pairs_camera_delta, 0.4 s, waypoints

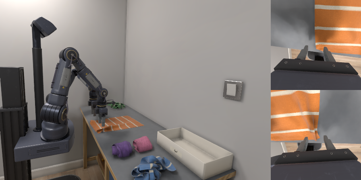R -242 238 1110, -4 99 15, 54 14 -83, 55. L -356 203 1324, -4 99 14, 50 15 -85, 55. Base. Camera 1231, 4 -99 -14

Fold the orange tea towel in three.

R: position x=+25 y=-20 z=+11 rotation rx=+0.5 ry=-16.2 rz=-2.2 | L: position x=+24 y=-21 z=+12 rotation rx=-0.7 ry=+20.8 rz=+2.7 | base forward=+0 left=+0 turn_left=+0.0
